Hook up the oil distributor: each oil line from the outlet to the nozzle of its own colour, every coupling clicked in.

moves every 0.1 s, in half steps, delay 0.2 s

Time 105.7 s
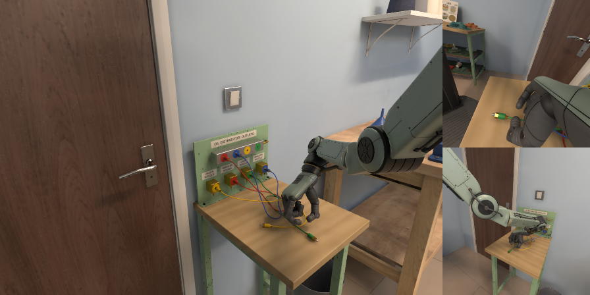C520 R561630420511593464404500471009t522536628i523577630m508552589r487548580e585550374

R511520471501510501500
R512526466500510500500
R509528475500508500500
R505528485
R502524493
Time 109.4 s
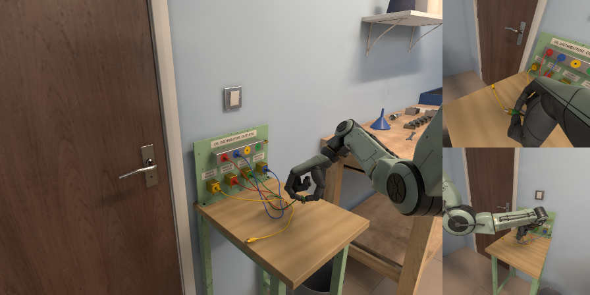C520 R561612429486593467413505550000t523542628i525568630m508554576r487552567e590562352

R495466555497562497500
R493466556497562497500
R492468558497564497500
R490472556497564497500
R490476556499562499500
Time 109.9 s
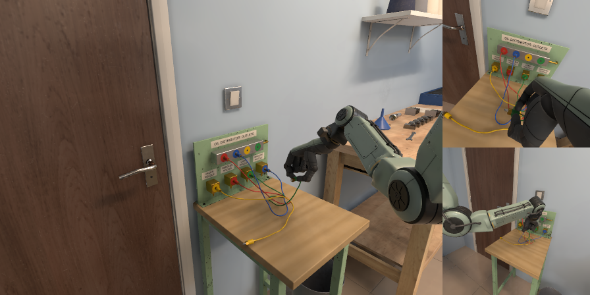C520 R559602445471593477456509589000t523542629i524568631m508554576r487552567e589563349

R487478559499562499500
R485480559497562497500
R482484556496562498500
R480488558497564500500
R480492558497564500500
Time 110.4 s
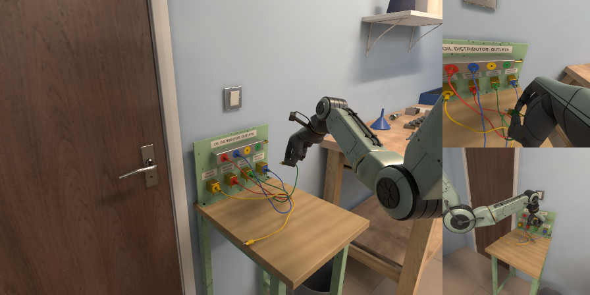C520 R555595462463593494514512598000t523542628i524568631m508554576r487552567e584562352

R478494558497562500500
R475494560497560500500
R470496562497554500500
R465502561497544500500
R465504556499532499500
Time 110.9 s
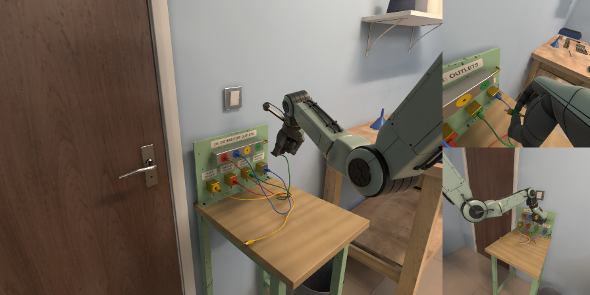C520 R550592479463592513566516573000t523542628i524568631m508554576r487552567e574555365

R472504543499520499500
R481502526499512499500
R491500511
Ri502491495
Rt500507497i501494497
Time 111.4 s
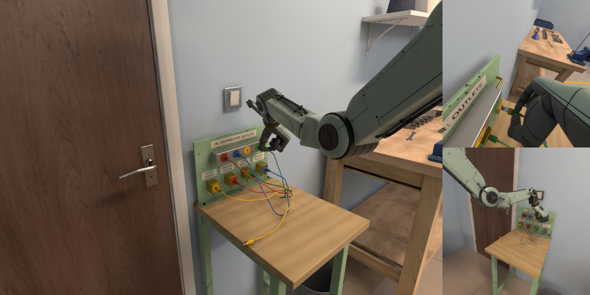C520 R542593492468593520584518552000t523542628i524568631m508554576r487552567e565542380

Rt500505498i501496498
hold
hold
R496500507499498499500t500506497i501494497
R491500514t500507496i501493496
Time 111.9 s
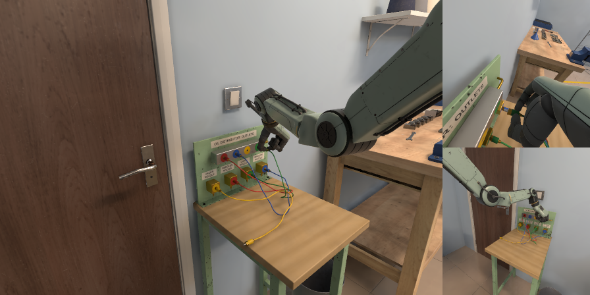C520 R542593492468593520584517552001t523541629i525568631m508554576r487552567e564541380

R490498515t500508496i501492496
R491500511500498500500
R494498508500498500500i501493497
R497500506
R497500506
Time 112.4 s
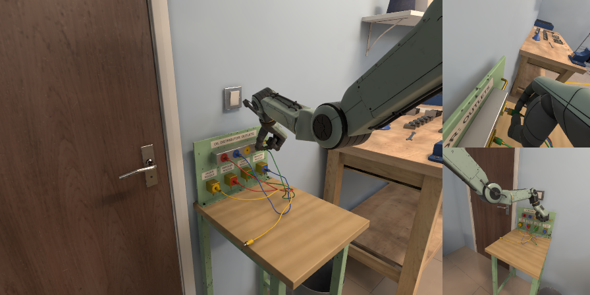C520 R540593495469593519583517553000t522542628i524568631m508554576r487552567e563538383

R497500506
hold
Rt502508496i502492496
R497498503t502510495i502490495
R494498506t502512494i502489494
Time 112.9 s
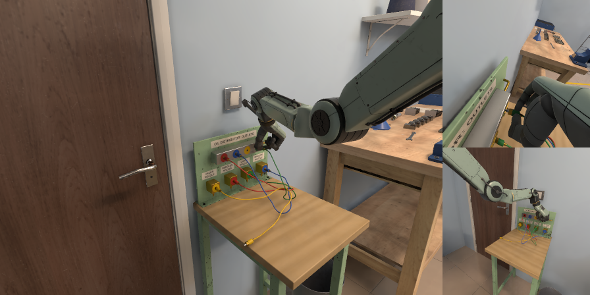C520 R539593497469593519583517553000t521542628i524568631m508554576r487552567e562536385

R493498507t502513493i502487493
R493498507t503515493i503486493
Rt503516492i503485491
hold
Ri500484491
